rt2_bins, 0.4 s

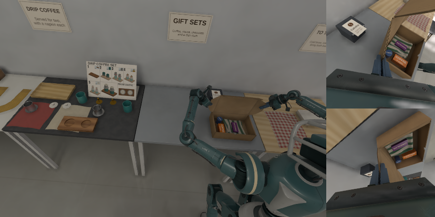R 599 -101 198, 19 52 -84, -94 33 -1, 2. L 590 278 200, 30 -67 -68, -92 -40 -1, 2. Base. Camera -259 616 1058, 66 0 -75, 7 -100 5

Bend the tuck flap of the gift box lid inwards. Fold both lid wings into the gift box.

0 115 135 128 128 130 63 254 115 120 128 127 127 190 252 128 128 128
